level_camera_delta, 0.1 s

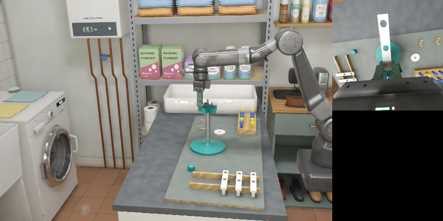R 133 581 1604, -3 100 0, 25 1 97, 21. Base. Camera 819, -1 36 93, 100 4 0

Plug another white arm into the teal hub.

R500500500500500500519 B500500500
